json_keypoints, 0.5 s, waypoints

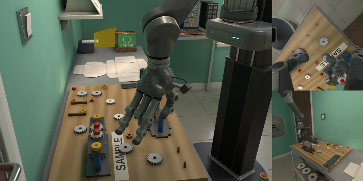R 626 221 139, -1 -1 -100, 97 26 -1, 49, tips 0 -37 159, 30 115 165, 0 35 161, -30 122 159. Base. Camera 1016 761 555, -46 -78 -43, -86 51 0
{"arm": {"points": [626.8, 221.6, 258.6, 592.3, 211.9, 139.0, 659.1, 229.8, 138.3], "thumb": [0.0, -37.2, 159.2], "index": [30.3, 115.4, 164.8], "middle": [0.0, 35.2, 160.8], "ring": [-30.3, 121.9, 159.5]}, "base": [0.0, 0.0, 0.000]}

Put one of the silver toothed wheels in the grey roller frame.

{"arm": {"points": [647.8, 251.7, 178.6, 614.4, 241.4, 58.7, 680.6, 261.0, 58.4], "thumb": [0.0, -37.7, 159.6], "index": [30.3, 123.1, 158.8], "middle": [0.0, 35.3, 160.7], "ring": [-30.3, 125.1, 156.4]}, "base": [-0.1, 0.0, 0.000]}
